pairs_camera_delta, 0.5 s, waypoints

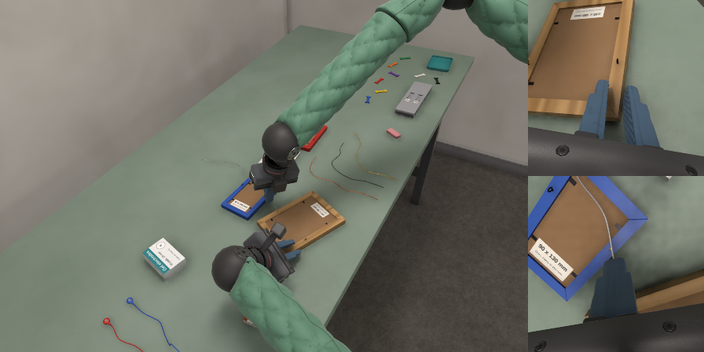R 13 54 1061, -13 62 77, 94 -18 30, 0. L 65 168 943, 58 -4 82, 53 77 -34, 17. Camera 785, -7 -74 -67

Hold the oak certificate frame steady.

R: position x=+1 y=-1 z=+0 rotation rx=-0.1 ry=+0.0 rz=+0.0 grip=+1 | L: position x=+1 y=+4 z=+3 rotation rx=-0.5 ry=-0.1 rz=+0.2 grip=-4
